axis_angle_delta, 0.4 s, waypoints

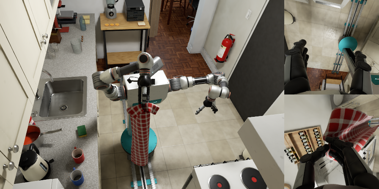R 517 -170 1556, 74 -20 -64, -62 17 -76, 0, tips 0 -15 143, 23 -7 144, 0 3 148, -23 -4 145. L 376 410 1139, 0 0 -100, 0 -100 0, 126, tips 0 76 145, 23 -74 147, 0 -74 147, -23 -74 147. Base. Camera 1204 -417 2403, -64 22 -73, 26 96 6

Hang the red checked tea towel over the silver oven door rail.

right position: 0.0 0.1 0.0; rotation: -0.10 -0.86 0.51 0.1; gripper: 0.0; thumb: 0.0 0.9 -0.4; index: 0.0 -0.1 0.0; middle: 0.0 -1.0 -0.5; ring: 0.0 -0.3 -0.1
left position: 0.0 0.0 0.0; rotation: 0.62 0.78 -0.06 0.1
base: 5.3 -0.5 14.3
